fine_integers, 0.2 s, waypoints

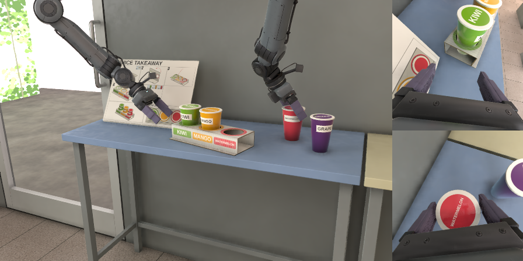R 391 -389 98, 45 -33 -83, -59 -81 0, 90. L 127 24 69, 30 -68 -67, -91 -41 0, 94. Base. Camera -711 -1023 411, 67 69 -29, 71 -70 -3
39112,-38852,9753,26981,-8817,8251,9048,12720,2395,6873,21201,-13743,9447,9400,0,0,0

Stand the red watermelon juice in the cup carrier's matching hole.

39127,-38866,9812,27138,-8712,8176,8363,12720,2330,6891,21038,-13745,9500,9400,-17,0,-1
